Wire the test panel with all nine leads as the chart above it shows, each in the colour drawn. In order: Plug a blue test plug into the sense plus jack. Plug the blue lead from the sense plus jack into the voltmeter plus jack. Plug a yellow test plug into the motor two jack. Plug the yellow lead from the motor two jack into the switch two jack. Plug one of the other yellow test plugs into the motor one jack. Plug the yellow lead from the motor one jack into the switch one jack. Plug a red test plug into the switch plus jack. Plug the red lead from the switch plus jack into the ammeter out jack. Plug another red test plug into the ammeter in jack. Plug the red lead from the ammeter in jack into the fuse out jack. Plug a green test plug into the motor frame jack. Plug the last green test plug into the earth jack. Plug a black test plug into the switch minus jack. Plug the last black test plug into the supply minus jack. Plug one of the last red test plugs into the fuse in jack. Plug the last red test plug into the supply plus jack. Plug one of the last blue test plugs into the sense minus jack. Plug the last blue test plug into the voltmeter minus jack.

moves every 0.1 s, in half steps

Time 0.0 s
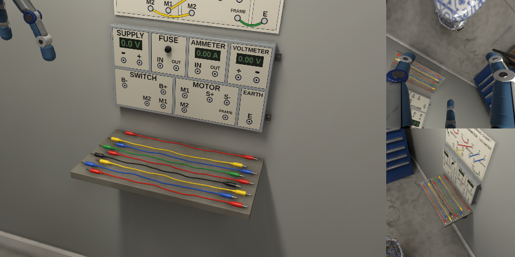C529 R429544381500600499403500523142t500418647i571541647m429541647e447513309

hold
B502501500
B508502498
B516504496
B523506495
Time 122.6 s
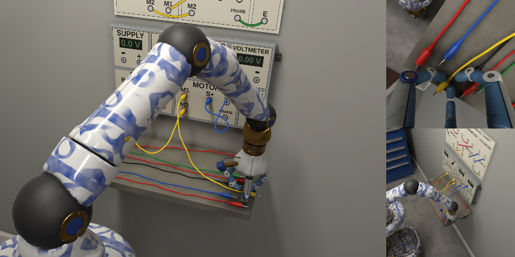C529 R543664452495600505510496599017t500484632i514508633m486509632e498550407

Rt500504501i495497500m504497501
Rt500498501i496497500m503498501
Ri496497500m499500501
Ri495497499
Ri495498500
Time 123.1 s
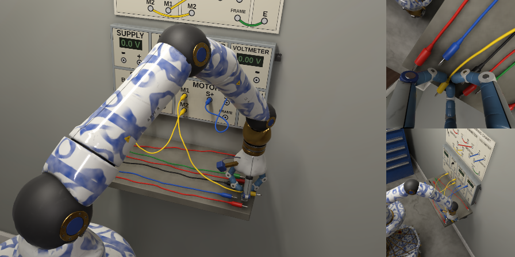C529 R543664452495600505510496599011t500484631i508504633m487507632e498550407

R500504500i495498500
Ri496498500
Ri496497500
Ri496497500
Ri498499500m500500501
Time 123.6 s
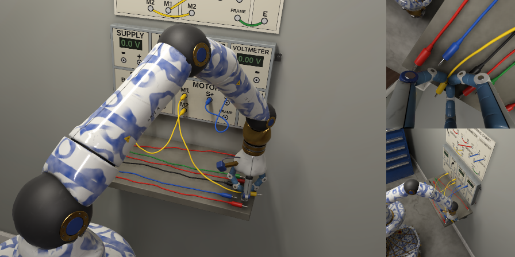C529 R543664452495600505510496599006t500484632i502501632m487507632e498550407

Rt500502500i498499498m503499499
Rt500505498i495497495m506497496
Rt500506497i493496493m508496495
Ri493496494
Rt500505498
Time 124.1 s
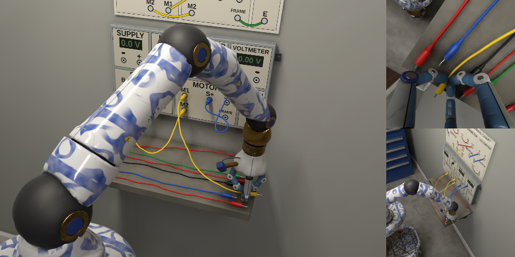C529 R543664452495600505510496599002t500486631i502501631m491506630e498550407

Rm505497497
hold
Ri493496495
hold
hold
Rt500505498
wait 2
R501494502
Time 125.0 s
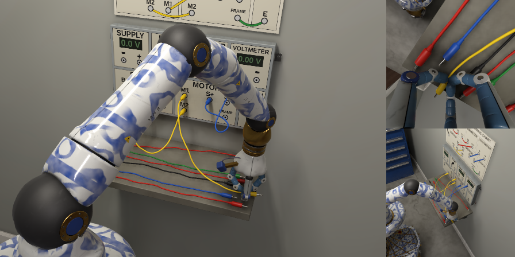C529 R543664452495600505510496599002t500486631i502501631m491505630e498550407

R499486498
R493470490504496498500t500504498i494496495m504497497
R484454477507490496500t500503499i496497497m502498499
R470440461510482493500t500502500i497498498m501499500
R454438452511474490500
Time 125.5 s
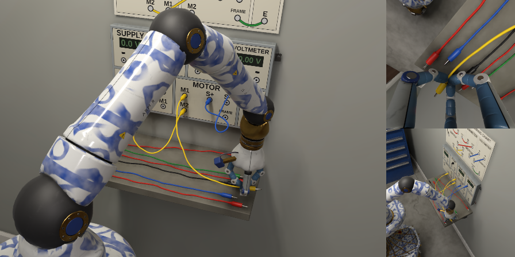C529 R539655448497600509503491600003t500486632i502502632m490506631e494540401

R435444459511468490500t500503499i496497497m502498499
R420456475511466490500i495497496m504498497
R406470495509466491500t500504498i494496495m505497497
R394480512506464490500i495497496m504497497
R389486524504464491500i494496495m504497497
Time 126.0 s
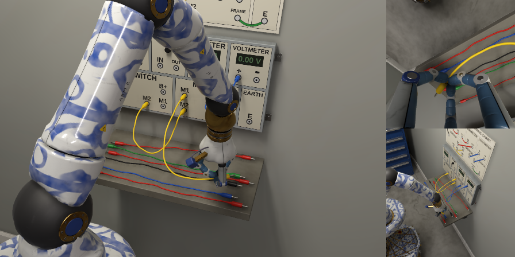C529 R518645444503598519472483594002t500486632i502502632m491506631e480525387

R388488526503464492500t500502499i496497497m502498499
R394488526503464492500
R400488527502464490500
R409486527502462490500t500503499
R415486527502462490500
